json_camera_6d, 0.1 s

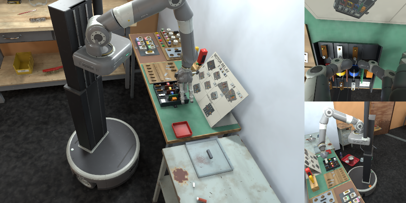R 192 -79 1515, -9 69 72, 25 71 -65, 13, tips 0 -19 158, 30 123 159, 0 17 160, -30 121 160. Base. Camera 1081, 9 -69 -72
{"arm": {"position": [0.192, -0.079, 1.515], "rotation": [0.963, -0.126, 0.239, 0.255, 0.715, -0.651], "gripper": 0.013, "thumb": [0.000, -0.019, 0.158], "index": [0.030, 0.123, 0.159], "middle": [0.000, 0.017, 0.160], "ring": [-0.030, 0.121, 0.160]}, "base": [0.000, 0.000, 0.000]}

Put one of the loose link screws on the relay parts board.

{"arm": {"position": [0.191, -0.075, 1.518], "rotation": [0.963, -0.127, 0.238, 0.255, 0.715, -0.651], "gripper": 0.014, "thumb": [0.000, -0.020, 0.158], "index": [0.030, 0.125, 0.157], "middle": [0.000, 0.017, 0.160], "ring": [-0.030, 0.126, 0.156]}, "base": [0.000, 0.000, 0.000]}
